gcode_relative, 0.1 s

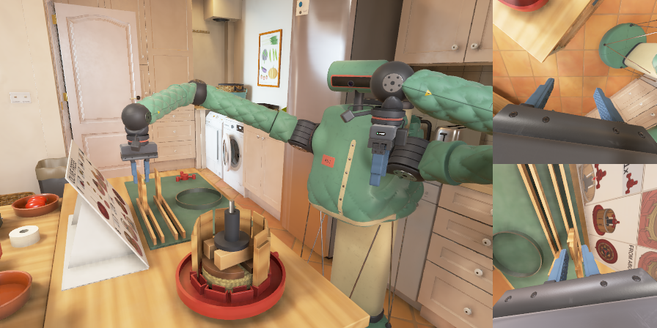R 826 -299 134, 0 0 -100, 98 -19 0, 26. L 493 342 261, 0 0 -100, -94 -34 0, 76. Base. Camera 1150 674 476, -60 -75 -28, -79 62 2

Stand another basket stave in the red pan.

T1 G91 G1 X0.0 Y0.0 Z0.0 A0.0 B0.0 C0.0 S0.0
